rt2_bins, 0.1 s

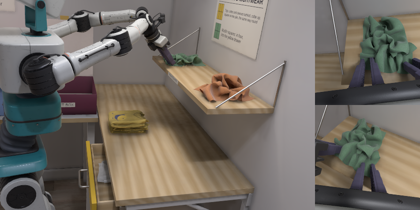R 706 98 1158, 67 8 -73, 11 -99 0, 17. L 746 215 1158, 59 -9 -80, -14 -99 0, 16. Base. Camera -83 -1183 1504, 46 81 -36, 88 -46 9

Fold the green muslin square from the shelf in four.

0 128 129 128 128 128 128 236 128 127 129 128 128 128 240 128 128 128
